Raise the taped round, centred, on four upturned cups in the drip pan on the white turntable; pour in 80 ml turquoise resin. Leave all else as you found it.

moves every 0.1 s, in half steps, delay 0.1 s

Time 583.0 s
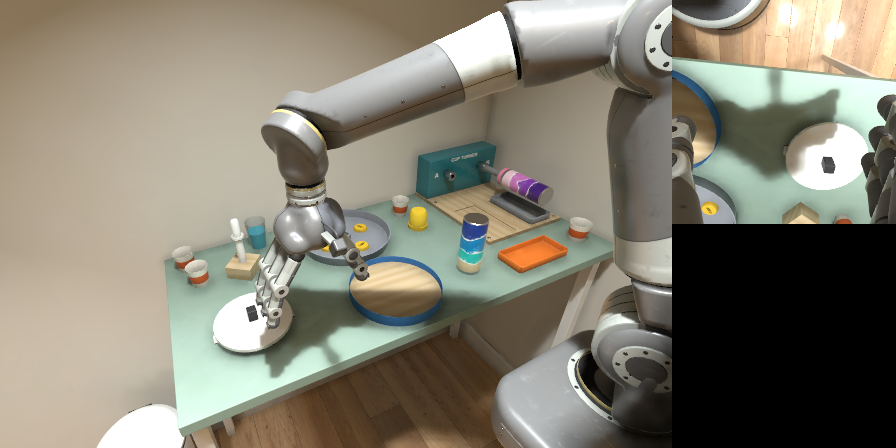C532 R486610372500600500411500454152t500408676i530590678m500590678r470590678e579514350

hold
Ri500503499r500503499
Ri500513494r500513494
Ri500520490r500520490
Ri500528483r500528483
Ri500522485r500522485
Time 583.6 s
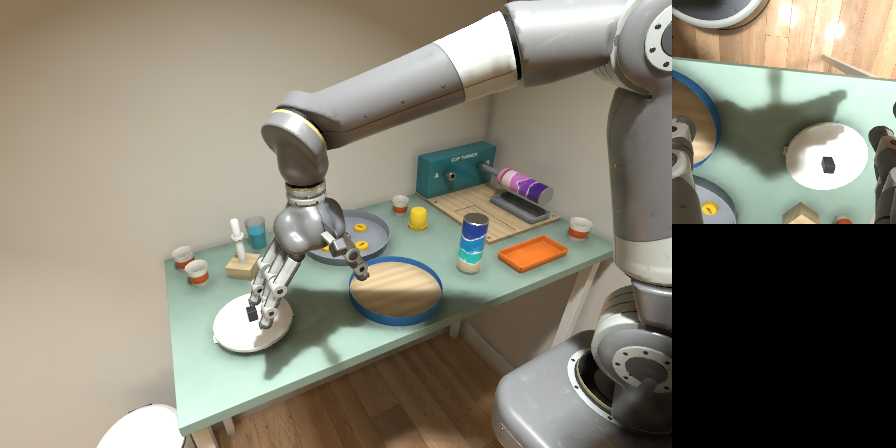C532 R486610372500600500411500454152t500408676i530606671m500590678r470606671e579514350

Ri500512491r500512491
Ri500506495r500506495
Ri500503497r500503497
Rt500501500m500499500
R502502514500502500500t500509500i500502498m500491500r500502498
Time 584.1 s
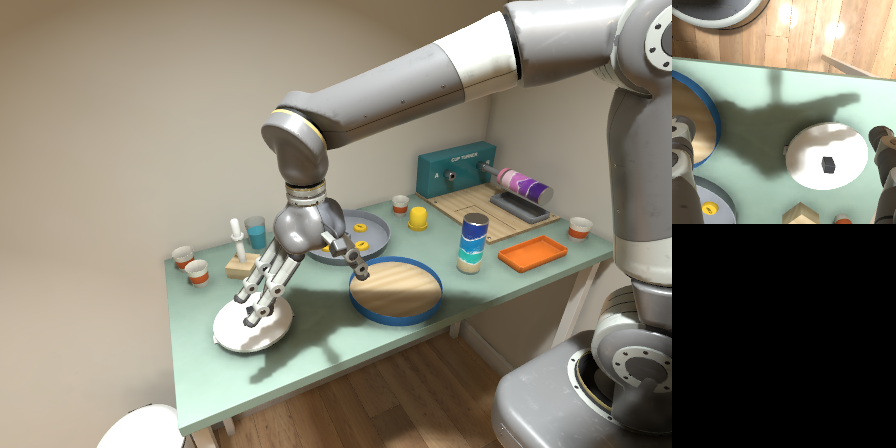C532 R486610372500600500411500454152t500407676i530622659m500590678r470622659e579514350

R505508537500504500500t500512500m500488500
R510514568500508500500t500511499m500489499
R513520595500512500500t500509499m500490499
R513522613500514500500t500508500m500489500
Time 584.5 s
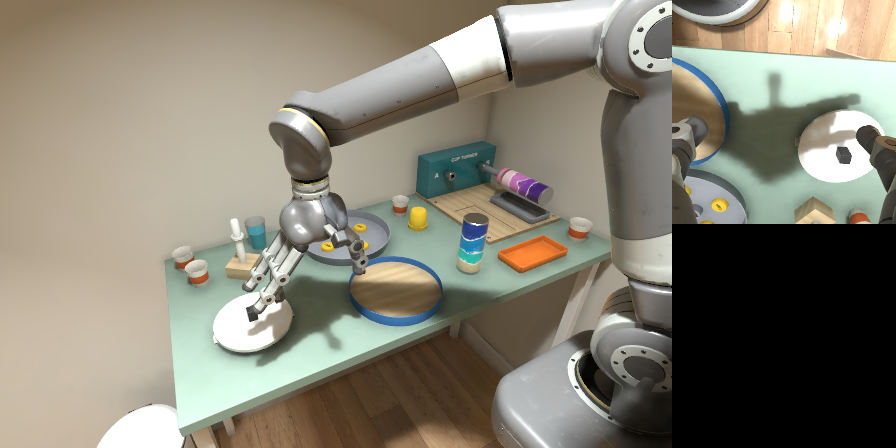C532 R488612383500600500409500459134t500420676i530622660m500577678r470622660e578514353

R515524620500516500500t500507500m500488500
R516526623500516500500t500507500m500488500
R518524624502516501500t500507500m500488500
R518524624502516501500t500507500m500488500
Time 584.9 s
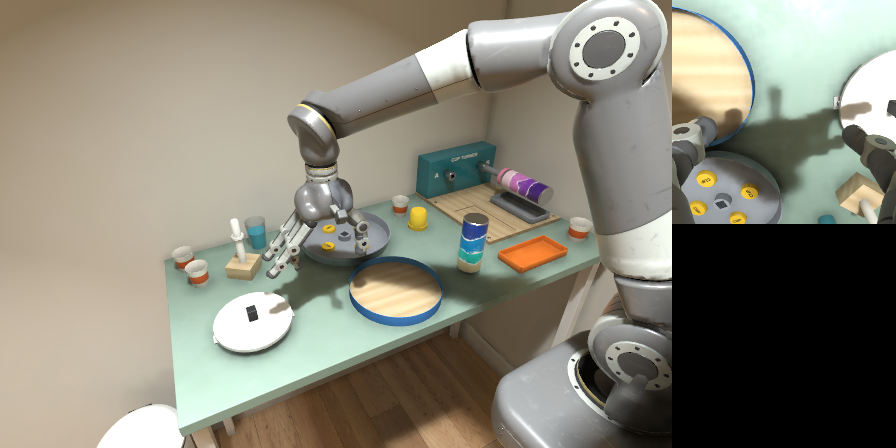C532 R491617410500600499405500470111t500428676i530622660m500563678r470622660e574518363

R516524623502516501500t500508499m500488500
R516526623502516501500t500509500m500488500
R516526623502516501500t500509500m500488500
R516524623502516501500t500510500m500488500
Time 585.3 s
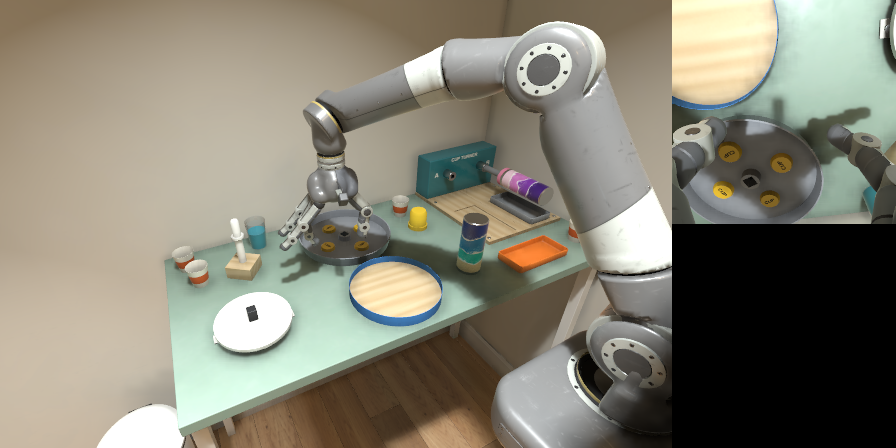C532 R495623437500600500402500482089t500436676i530622660m500548678r470622660e569525376

R516524623502516501500t500510500m500490500
R516524618502514501500t500510500m500495500
R516524617502514501500t500509500m500497500
R512520597502512501500t500511500
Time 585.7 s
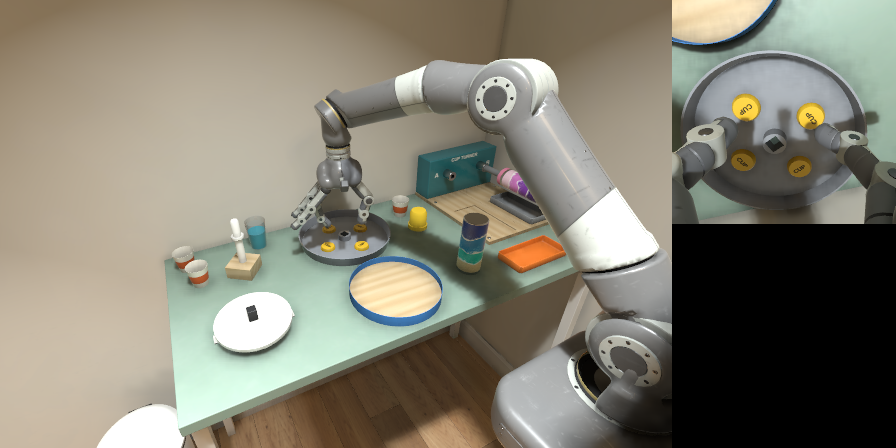C532 R498628464500600500400500493068t500447676i530622660m500538678r470622660e564537391

R510516572502510501500t500512500
R505508539t500501500m500498500
R502502516t500507499i500501499m500486497r500501499
Rt500504500i500503497m500499500r500503497
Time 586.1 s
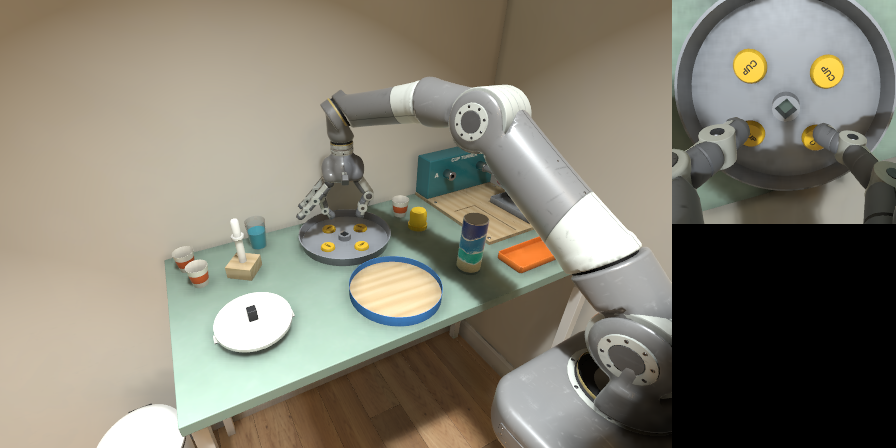C532 R500631477500600500400500499057t500456676i530622660m500536678r470622660e561548401

Rt500508499i500502498m500493499r500502498
Rt500503500i500505496m500507501r500505496
R498514499500502500500
R495540502i500503497r500503497
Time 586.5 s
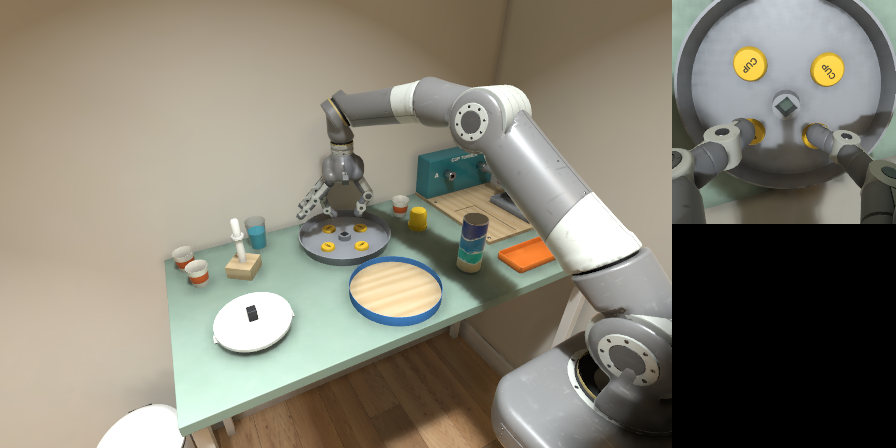C532 R500631477500600500400500499048t500462676i530623659m500532677r470623659e561548401

R494560504500502500500
R497566503
R500558500
R500546500
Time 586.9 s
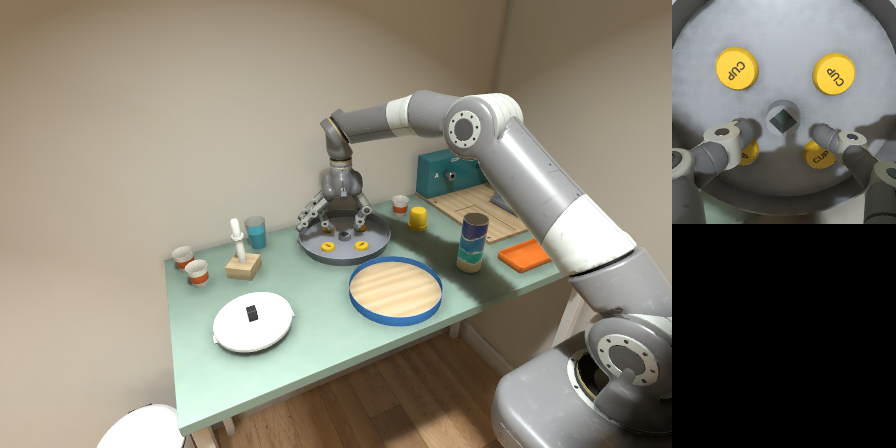C532 R499644478500600500400500501052t500461676i530624657m500536678r470624657e560551403

R500528500
R500510500
hold
hold
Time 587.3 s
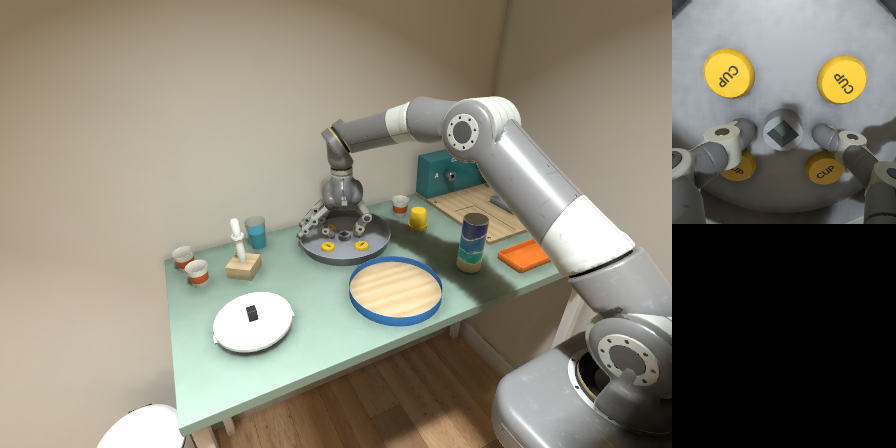C532 R499649478500600500400500501052t500461676i530625657m500536678r470625657e559553404

Rt500505500m500496500
Rt500512500m500489500
Rm500489500
Rt500512500m500489500
Rt500503499i500499501m500495499r500499501
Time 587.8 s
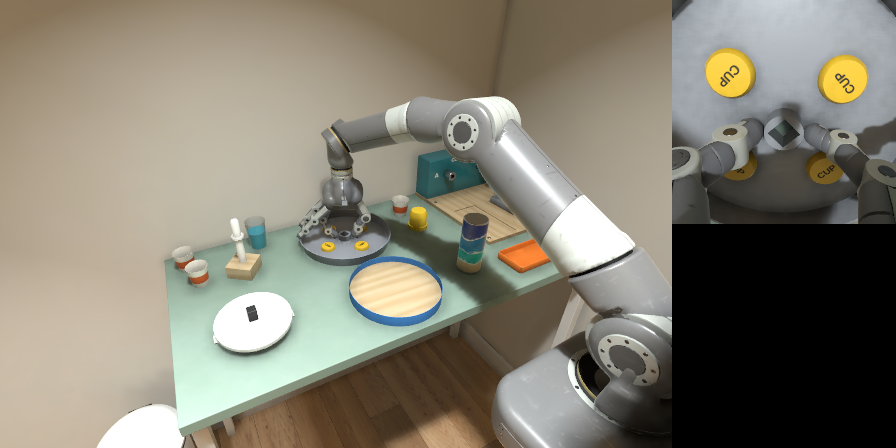C532 R499649478500600500400500501035t500470676i530625657m500528678r470625657e559553404

Rt500508497i500494505m500486495r500494505
Rt500514495i500493506m500477491r500493506
Rt500516495i500493506m500476491r500493506
Rt500518494i500492506m500476491r500492506
Ri500492506r500492506
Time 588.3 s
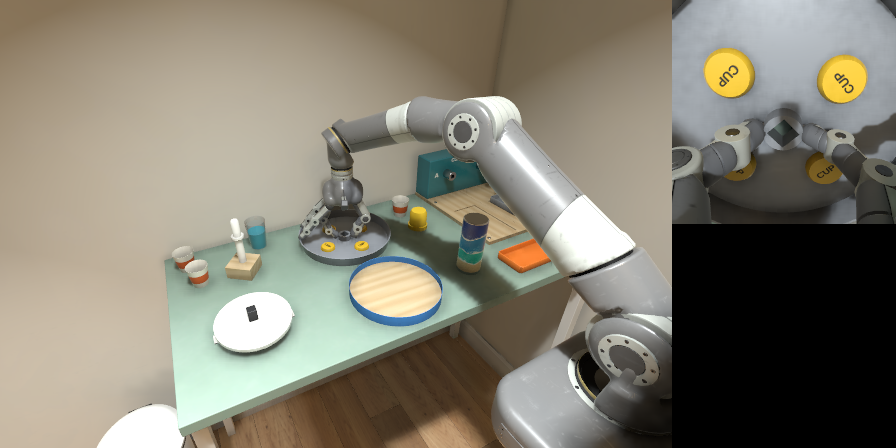C532 R499649478500600500400500501031t500471675i530619662m500525677r470619662e559553404

Rt500517495i500492506m500475491r500492506
hold
R501500498
R501486498i500492506r500492505
R501464498
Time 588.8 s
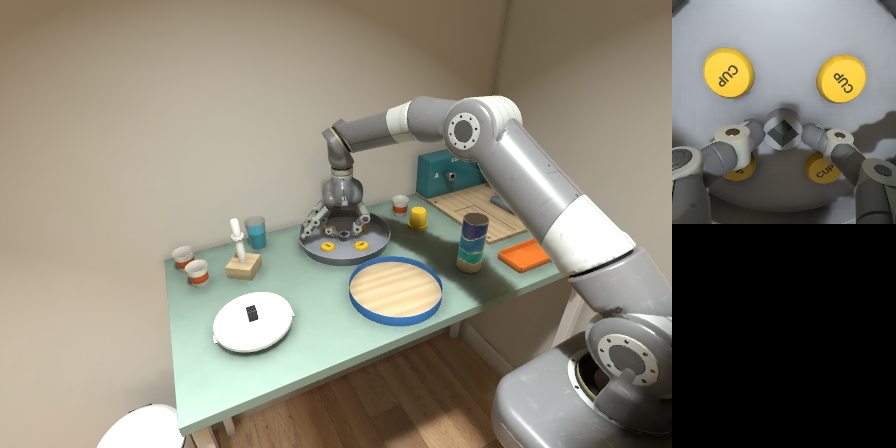C532 R499649478499600500400499501031t500471675i530616664m500525678r470616665e560553404

R499434497i500492505r500492505
R499416488501502498500r500492505
R495420461501504498500i500496502r500492505
R489438430500506500500i500495503r500492504
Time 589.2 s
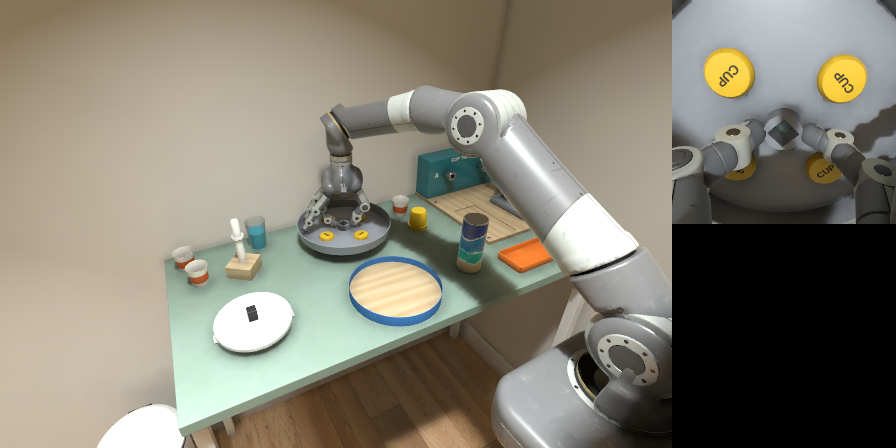C532 R499637477500600500400500501031t500471675i530606671m500525678r470605671e560549401

R484466408500508500500
R483486399498510499500i500495502
R481496395498510499500i500498501r500496501
R478496396500510500500i500498501r500497501
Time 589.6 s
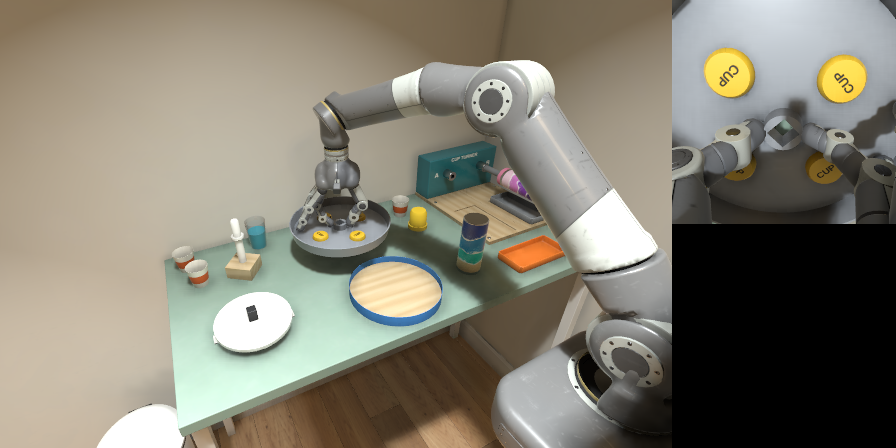C532 R496628458500600500400500507031t500471675i530601674m500525678r470597675e563536389

R474496397498510499500i500497501
R466498400498510499500
R456498406498510499500
R448496409500510500500i500498501
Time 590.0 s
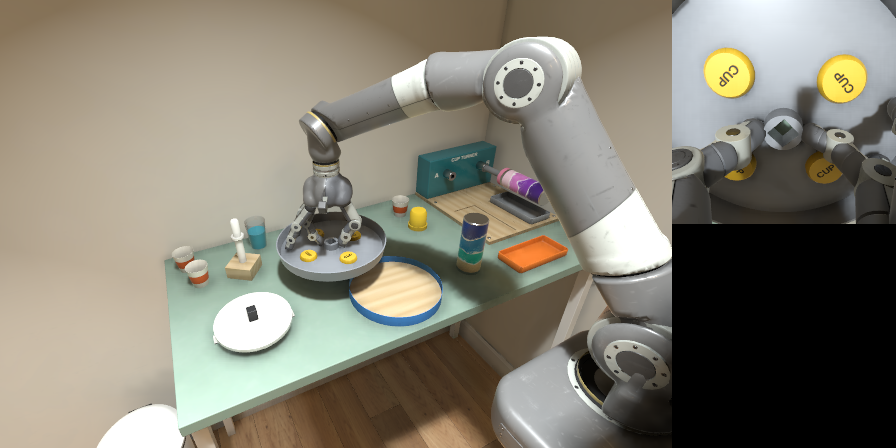C532 R490628436500600500401500515031t500471675i530597676m500525678r470595676e564528378

R439498414500512500500
R433496420498510499500
R427496428498510499500
R421498432499510502500
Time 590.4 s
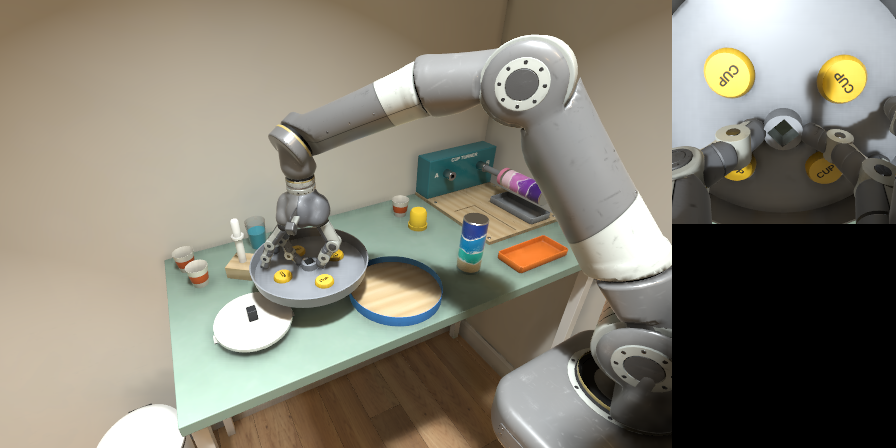C532 R477628417500600500403500524031t500471675i530595676m500525678r470595676e559528371

R417498435499510502500
R417498440500508500500
R422502444500508500500
R433506449499508502500
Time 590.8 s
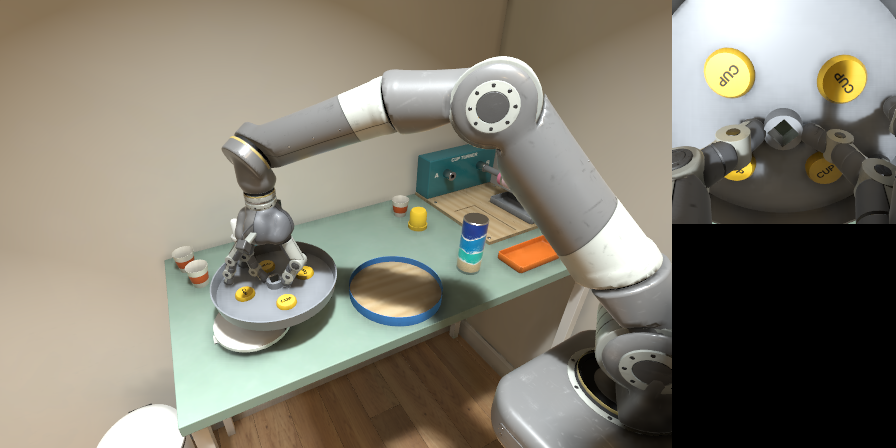C532 R459628402501600500405501531031t500471675i530595676m500525678r470595676e547534368

R455518467
R477526483501502503500
R493518497
hold
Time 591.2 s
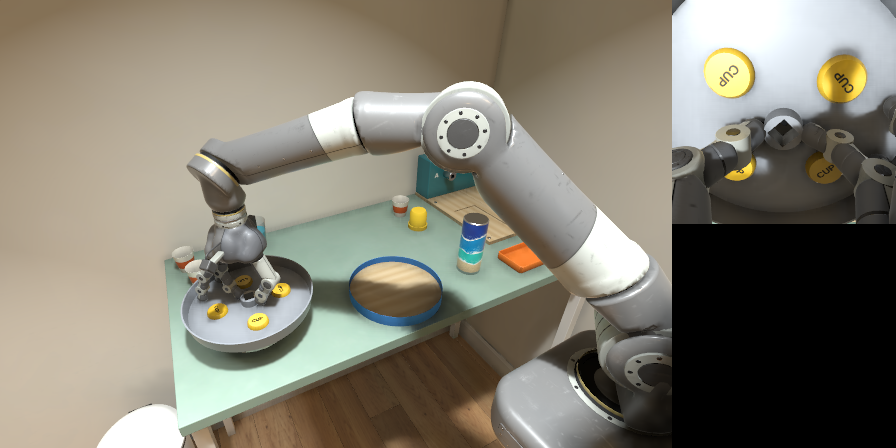C532 R448632394500600500406500535031t500471675i530595676m500525678r470595676e540539366

R502496501
hold
R500500500
R502506501
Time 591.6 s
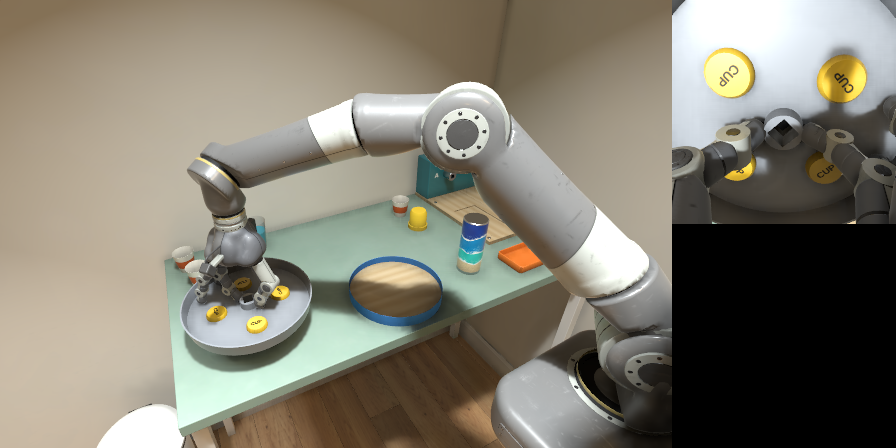C532 R448633394500600500406500535031t500471675i530595676m500525678r470595676e540539366

R501514503
R500518500
R500518500500502500500
R500510500
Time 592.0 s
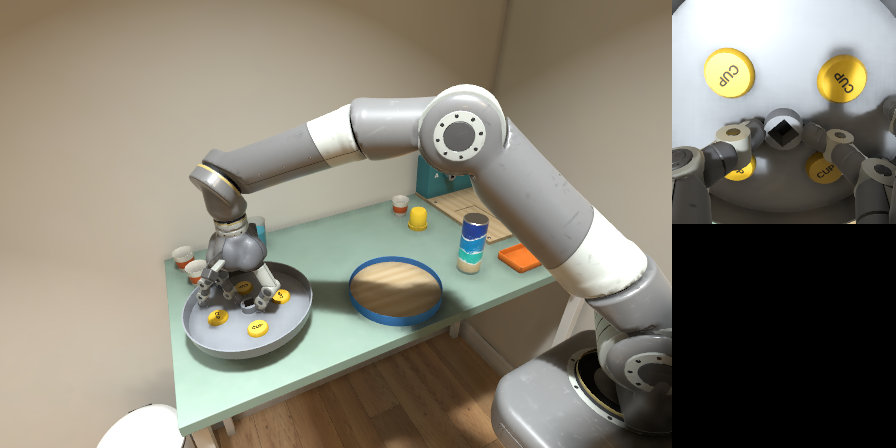C532 R448636395500600500406500535031t500471675i530595676m500525678r470595676e539540367

hold
hold
hold
hold
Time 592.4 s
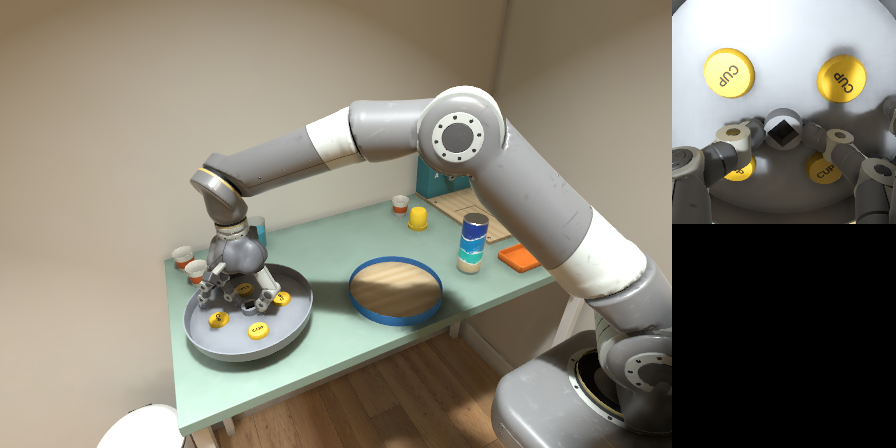C532 R448637395500600500407500536031t500471676i530595676m500525678r470595676e539541367

hold
R501496498
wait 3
R500506500
R500516500
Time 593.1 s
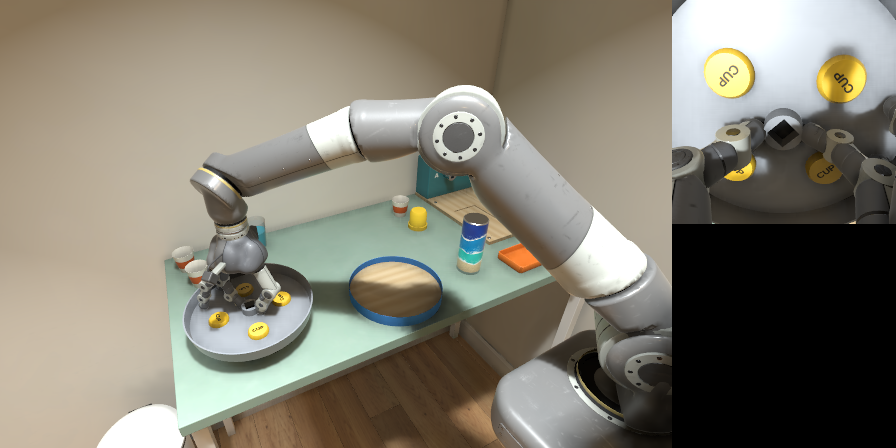C532 R448637394500600500407500536031t500471676i530595676m500525678r470595676e539540367

R500522500
R500520500
hold
R500502500
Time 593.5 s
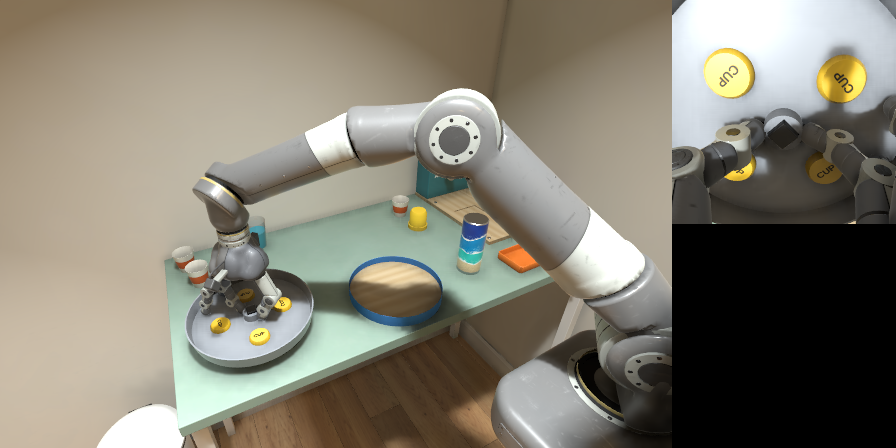C532 R448642394500600500407500536031t500471676i530595676m500525678r470595676e538542367

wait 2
Rt500509498m500487496
Rt500501500m500499500
R500496500t500499500m500501500
R500492500t500498500m500503500
R500480500t500497499m500503499
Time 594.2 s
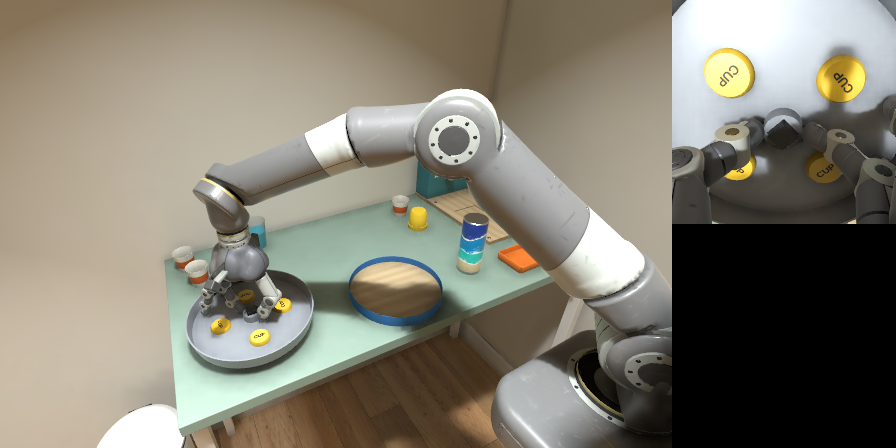C532 R448642394500600500407500536034t500470676i530595676m500527678r470595676e538542367

R502468501t500492500i500509496m500508500r500509496
R502456501t500484500i500517491m500516500r500519490
R500448500i500521487m500515500r500520488
R501452498i500518487r500516489
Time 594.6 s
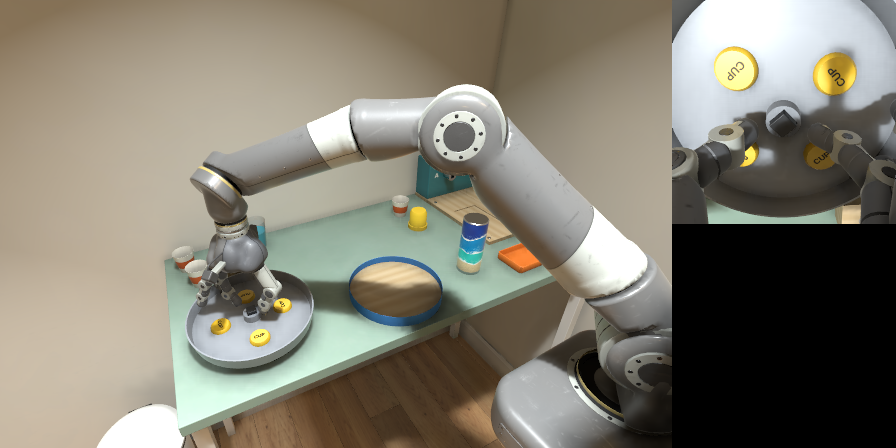C532 R448635395499600500407499536049t500462676i530603673m500535678r470603672e539540366

R501462498m500505500r500513490
R500478500i500509493r500509493
Rr500506495
hold
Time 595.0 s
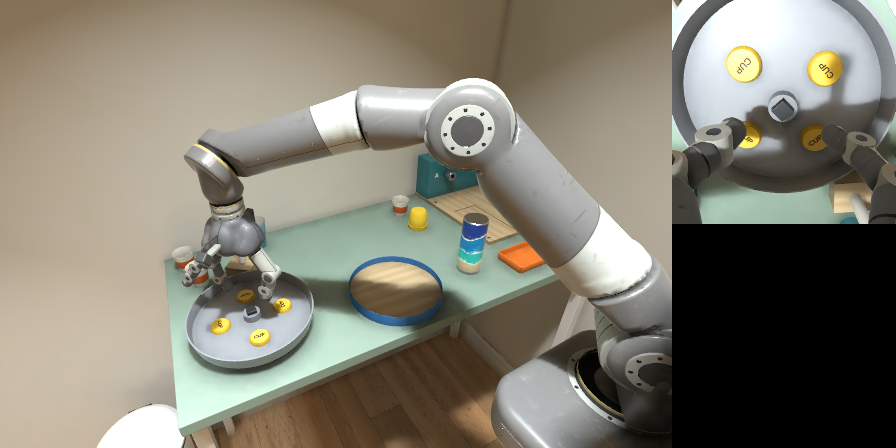C532 R448627394499600500407499536068t500453676i530621660m500545678r470622659e541538365

Ri500501499
Rr500501499
hold
B502500504
B509500517
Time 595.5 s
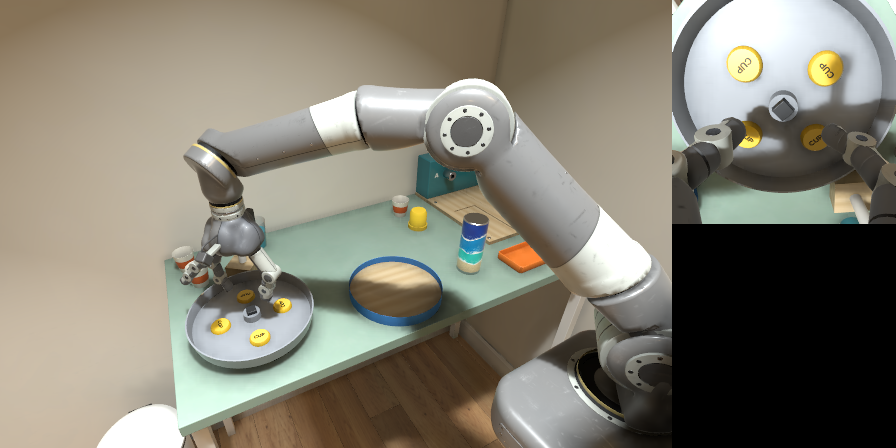C532 R448627394500600500407500536069t500453676i530624657m500545678r470624657e540538365

B518501535
R498502499 B526501550
R497502496501498498500 B531502558
B532502562
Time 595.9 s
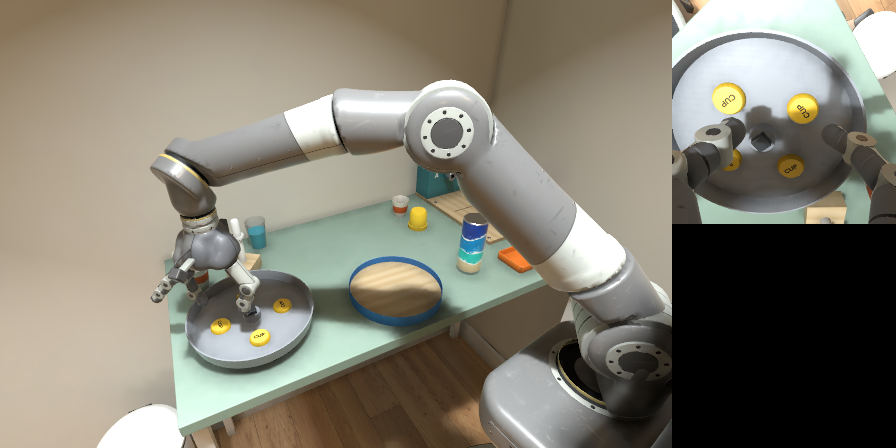C532 R436627382500600500403500524069t500453676i530624657m500545678r470625657e533538365

B531502559
B526501549
R502498501 B519501536
R503498503 B510500519
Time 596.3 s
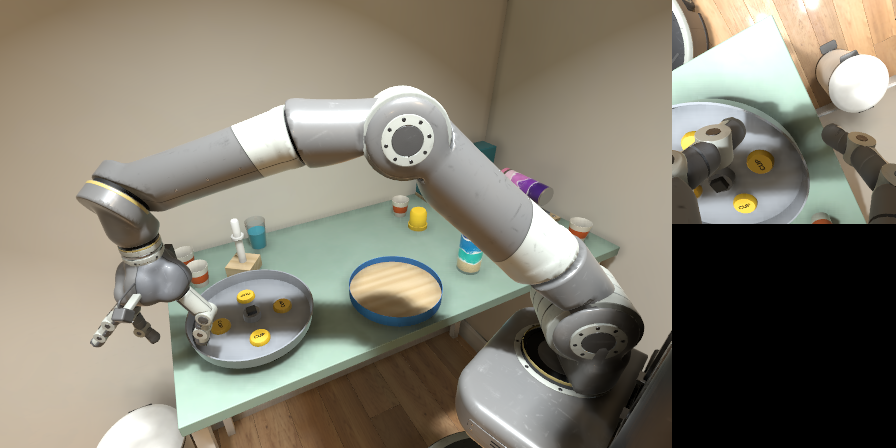C532 R421627363500600501400500507069t500453676i530625657m500545678r470625657e520539362

hold
R502498504
hold
hold
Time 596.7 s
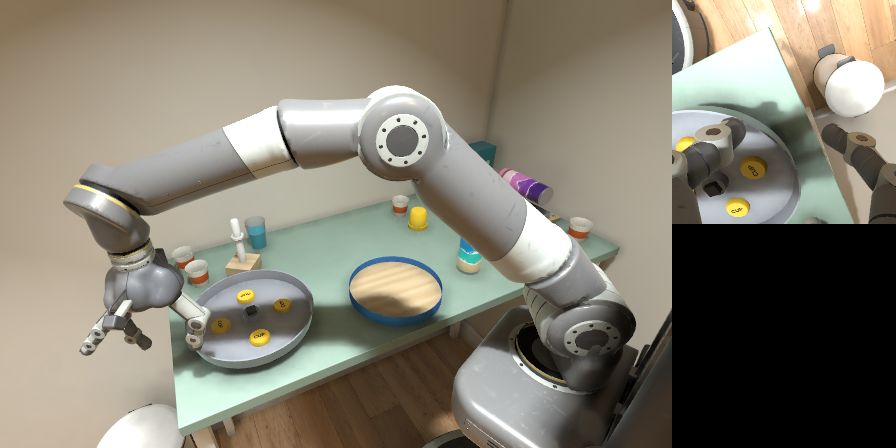C532 R420627361500600501400500505069t500453676i530625657m500545678r470625657e517539361

hold
R497500503500502500500t500501500m500499500
R488500516496512502500t500503500m500496500r500500501
R474502533490526502500t500508499i500496504m500489499r500495504
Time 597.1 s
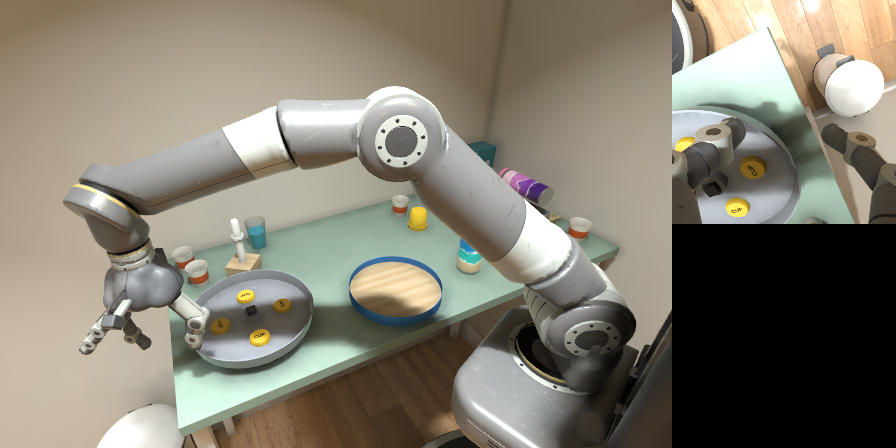C532 R420627361500600500400500507068t500453676i530625657m500545678r470625657e517539361

R457502555485546502500t500503500i500499500m500496500r500499501
R444504570480560504500t500499500i500501499m500501500r500501499
R439504582479566508500t500498500r500503497
R439504585480568514500r500505496
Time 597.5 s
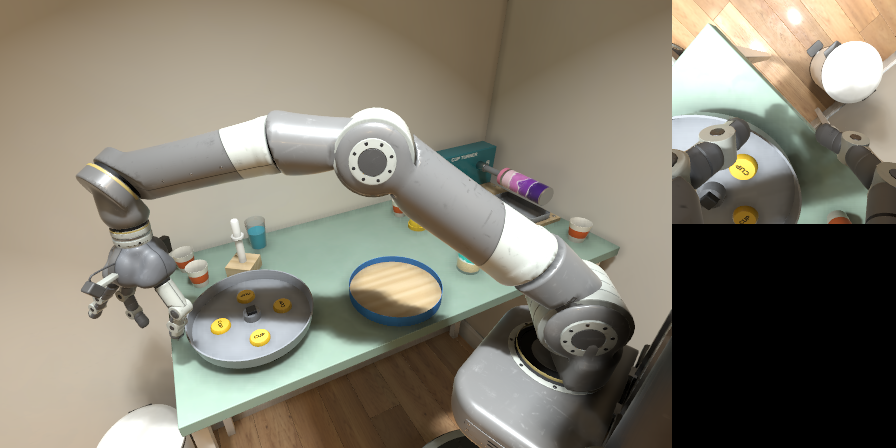C532 R409627374495599489410500543061t500456676i530624658m500540678r470621660e511547367

R444502584481570518500r500504496
R450502587483570520500
R455502588486570522500
R462504589490570523500r500504496
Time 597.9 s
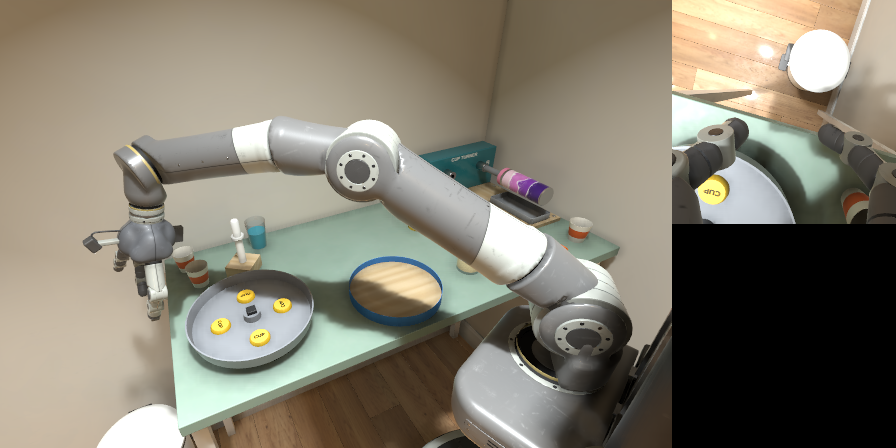C532 R397628393476596483444500583063t500456676i530625657m500542678r470622660e508554377

R469502590492570525500r500503497
R476502591495572527500
R486504594500572527500
R495504594502570525500
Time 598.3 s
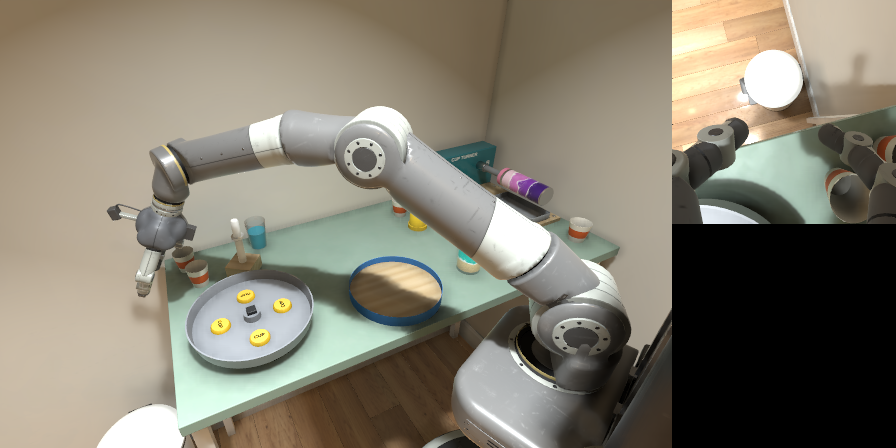C532 R390629413454589497495500600063t500456676i530625657m500542678r470621660e512550380

R502502595504570525500r500503497
R508504597510572525500
R507504594513570522500
R507504589514564518500r500503497
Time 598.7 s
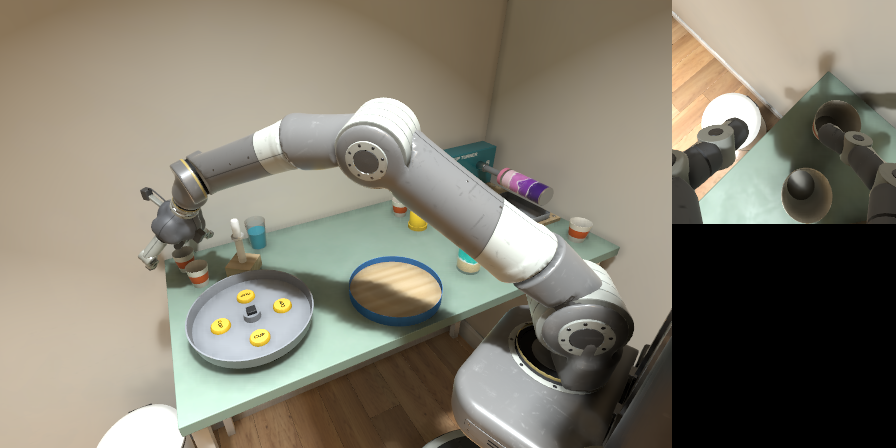C532 R390630435445579528546501589063t500456676i530625657m500542678r470620661e513546374

R505502571514550515500
R502498547512536511500r500503497
R501498523509520505500r500506495
R500500506
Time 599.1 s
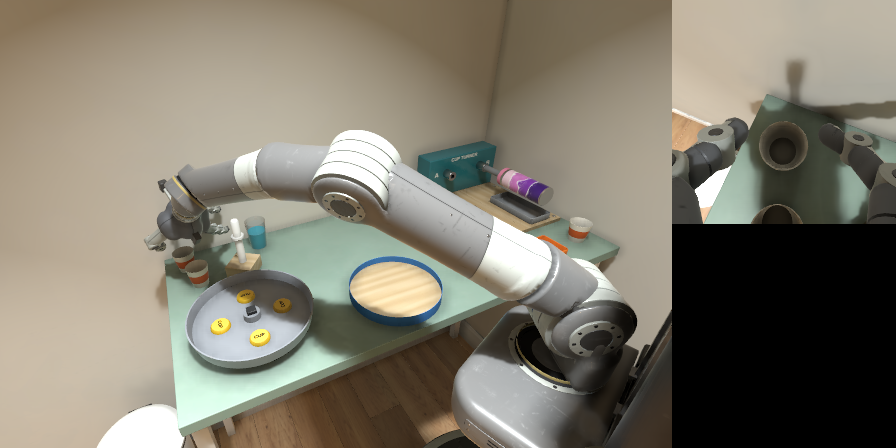C532 R391630449452571551573501568063t500456676i530625657m500542678r470618663e505554363

Rr500505496
Rr500503497
hold
hold
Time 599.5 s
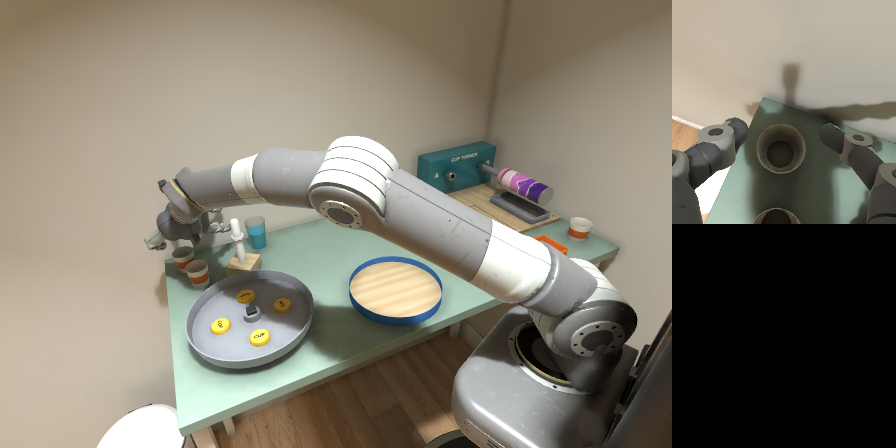C532 R391630450452571552574500567063t500456676i530625657m500542678r470623658e504555361

R502500501
hold
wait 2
R504518498
R507536495
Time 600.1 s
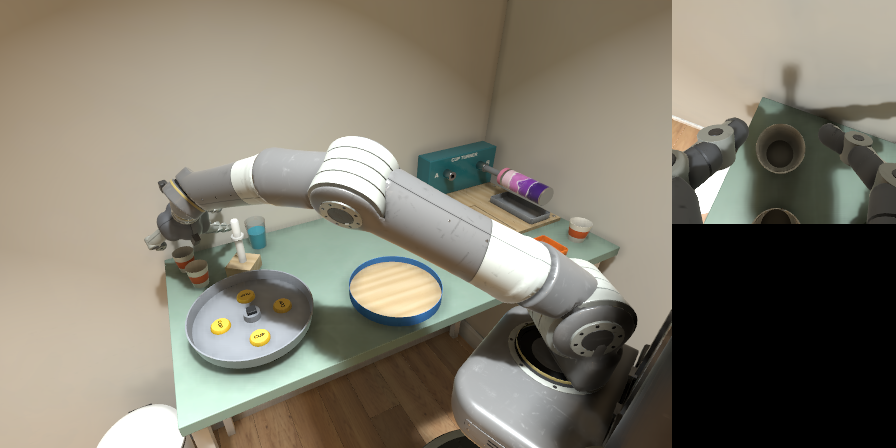C532 R391630450452571553574500567063t500456676i530625657m500542678r470625657e504556361

R504550495
R503552497
R501548498499500502500
R501540498
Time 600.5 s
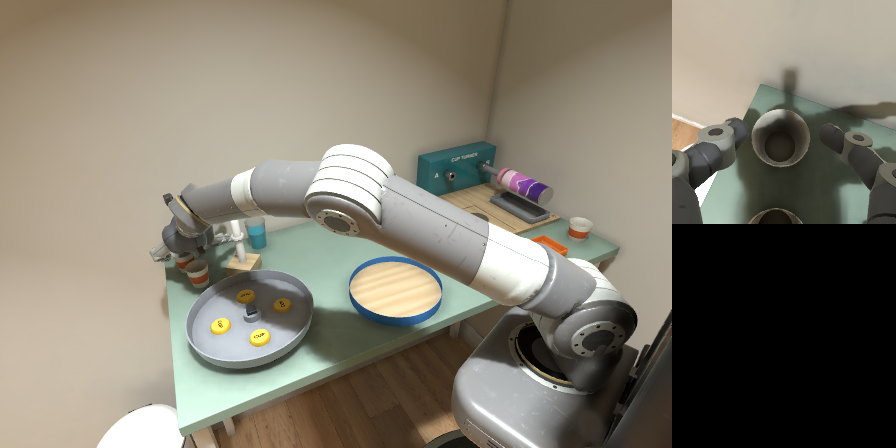C532 R392640449452571552574500567063t500456676i530625657m500542678r470625657e502558360

R502522501
hold
hold
hold
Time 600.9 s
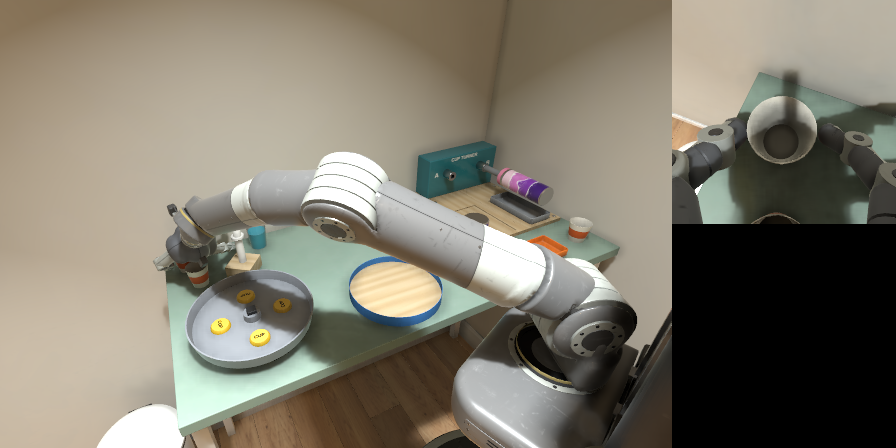C532 R392646449452571552574500568063t500456676i530625657m500542678r470625657e501560360

hold
Rt500508500m500492500
Rt500512500m500488500
Rt500512500m500488500
Rt500502500i500499501m500498500r500499501
Rt500501500i500495504m500498500r500496504
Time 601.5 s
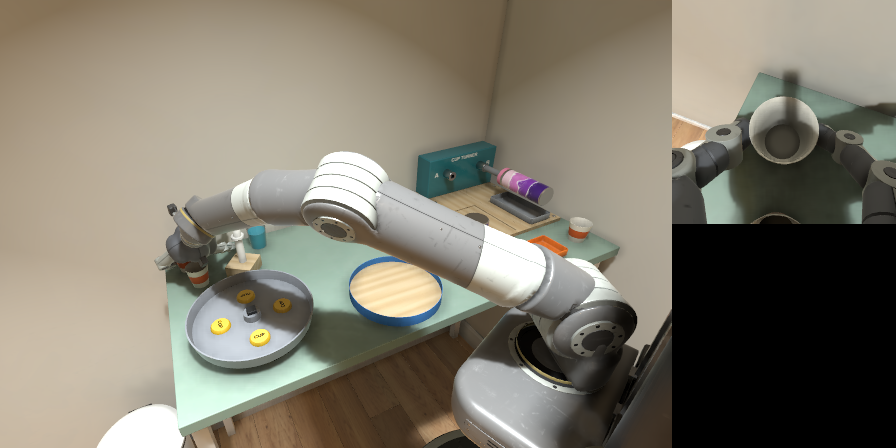C532 R392646449452571552574500568046t500464676i530625657m500533678r470625657e501560360

Ri500494505m500497499r500494505
R500486500t500503500i500494505m500495499
R500462500i500495504m500496499r500498502
R501430498r500497502
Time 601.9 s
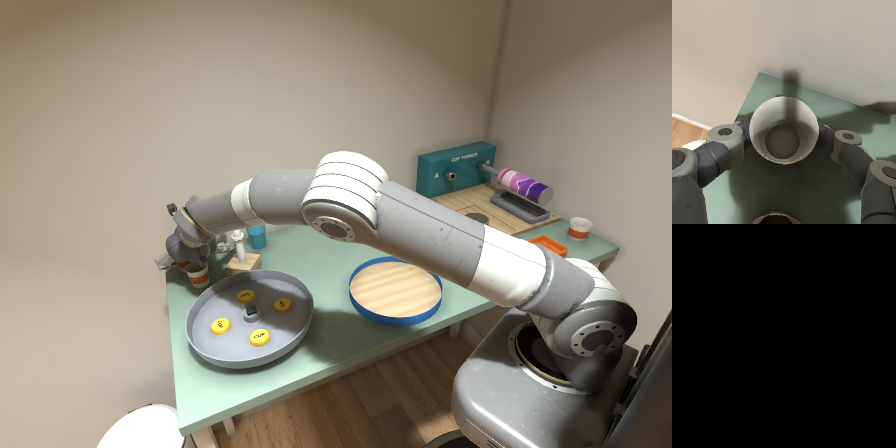C532 R392645449452571552574500568045t500464676i530620661m500533678r470619662e501560360

R501398498
R500378500r500498501
R502370501i500499501r500499501
R519380490498496496500
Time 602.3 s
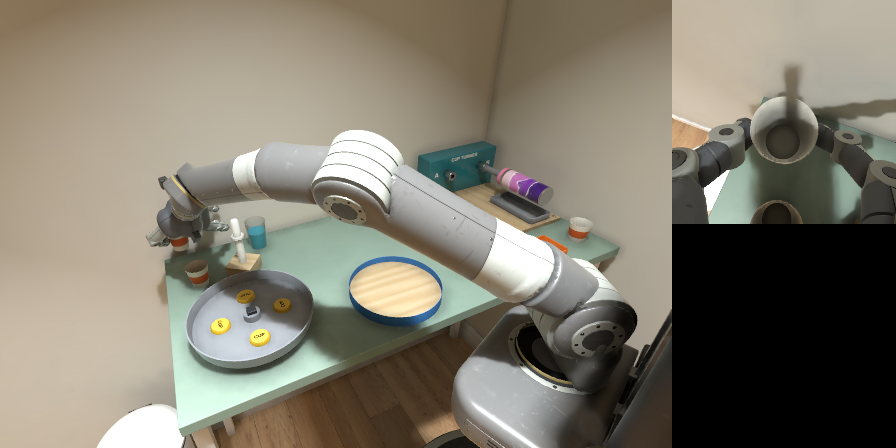C532 R392624449452570552574501568044t500465676i530617664m500532678r470616664e506552360

R545398470494486489500
R572432449489478482500
R594476436486472477500
R602504430486466474500
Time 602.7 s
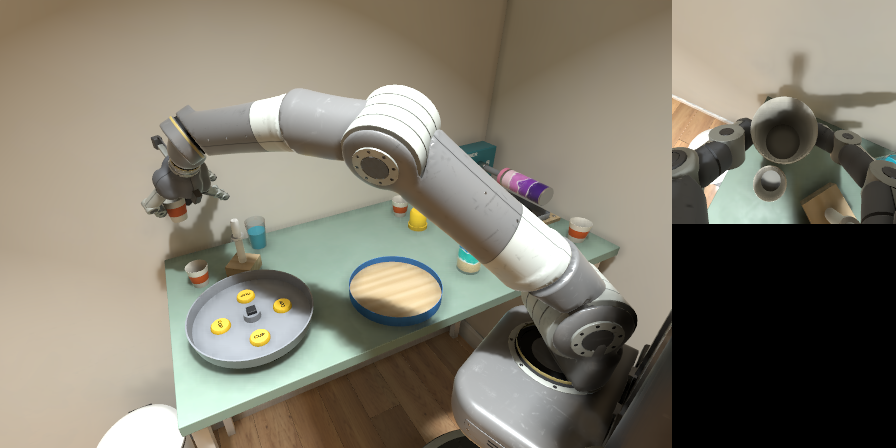C532 R402602442453576545567498574044t500465676i530616664m500532678r470616664e518538360

R607514429487464473500
R614516440488464468500
R619518461489462464500
R621518492490460460500
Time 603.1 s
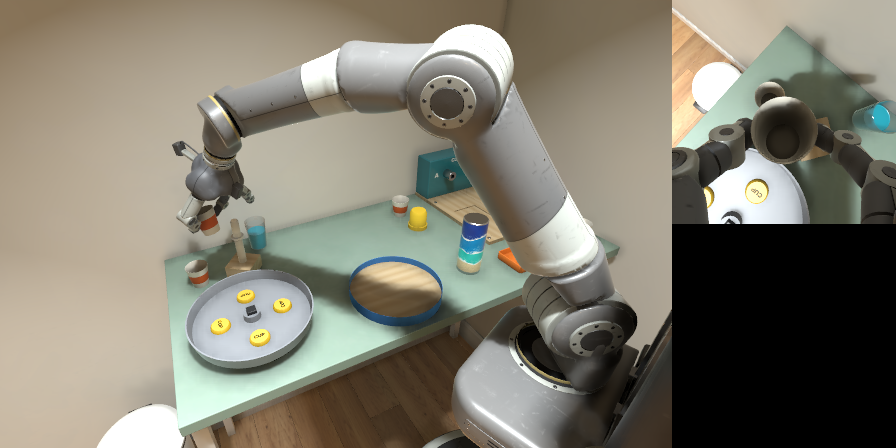C532 R425604427460588526545494589044t500465676i530616664m500532678r470616665e536524360

R618518526493458459500
R610518557496460462500
R600518580499466465500
R591518593503468466500
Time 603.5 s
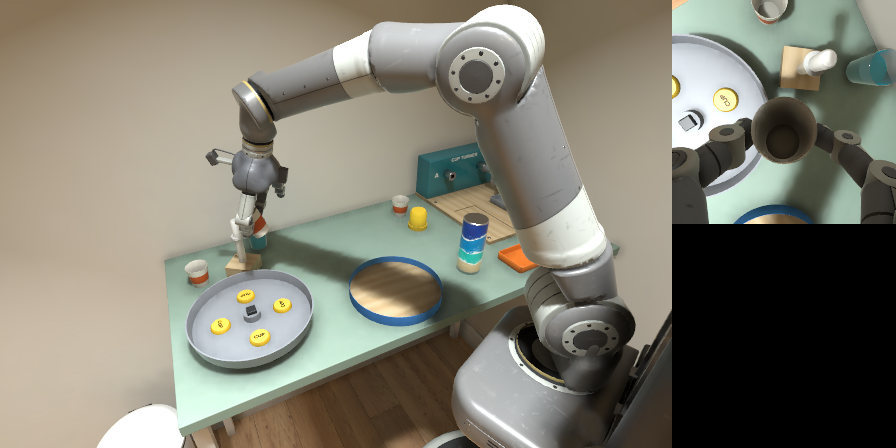C532 R451607431479597514513489598043t500465676i530616664m500532678r470616665e544520365

R584520598505468467500
R575536593507472471500
R565564581507478477500
R545594555506484484500
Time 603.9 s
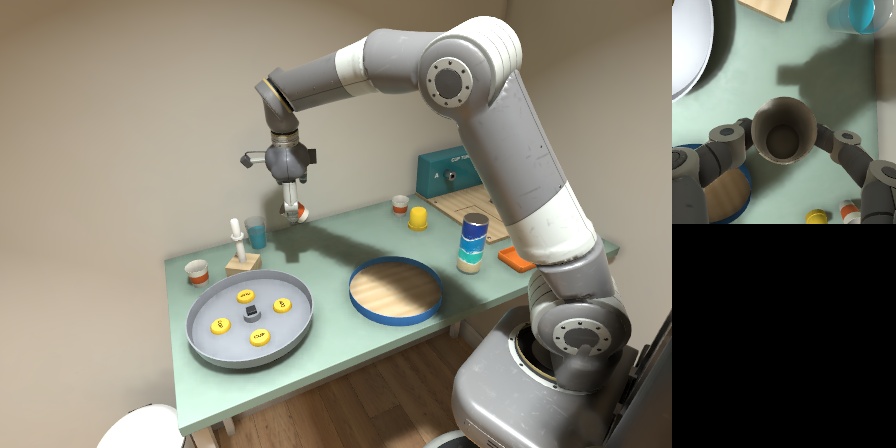C532 R470612452499599514487485598043t500465676i530616664m500532678r470616665e540524374

R521616524
R505614504
R498594499501500498500
R496568499
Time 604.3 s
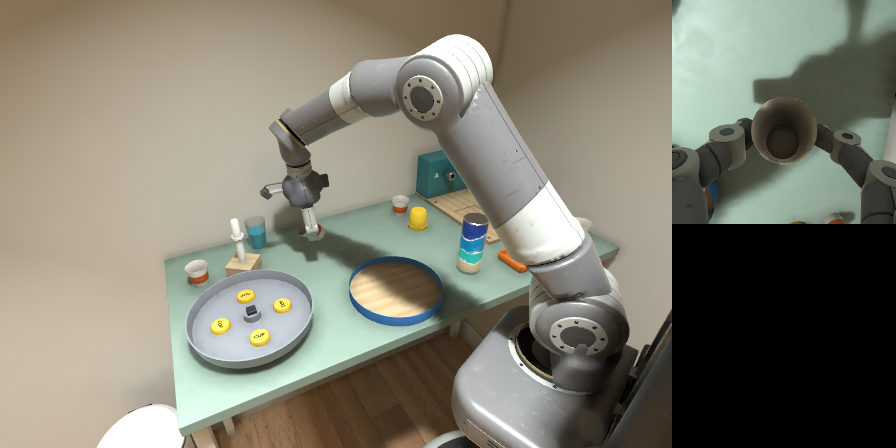C532 R476635459505598517479485597043t500465676i530616664m500532678r470616665e534529380

R490544496
R486528495
R481522494
R483516495t500502499
